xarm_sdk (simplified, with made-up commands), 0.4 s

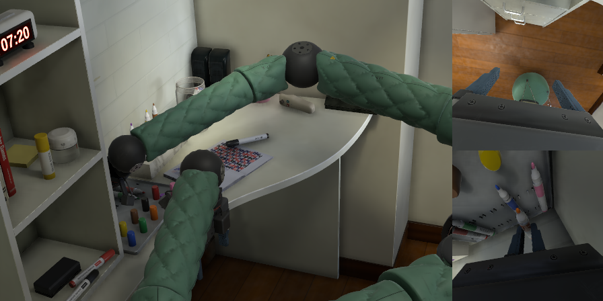R 1031 61 829, 65 4 -76, 11 98 15, 15. L 613 188 865, 0 0 -100, 0 -100 0, 110. Base. Camera 8 1191 1768, 42 -77 -49, -89 -45 -7
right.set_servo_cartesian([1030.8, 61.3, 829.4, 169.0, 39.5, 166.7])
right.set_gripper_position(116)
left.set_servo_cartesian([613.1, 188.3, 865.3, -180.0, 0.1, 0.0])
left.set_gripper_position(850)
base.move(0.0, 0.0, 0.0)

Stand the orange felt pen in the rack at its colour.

right.set_servo_cartesian([1034.6, -27.5, 903.3, 145.3, 26.7, 126.5])
right.set_gripper_position(0)
left.set_servo_cartesian([613.2, 187.6, 865.5, -180.0, 0.1, 0.0])
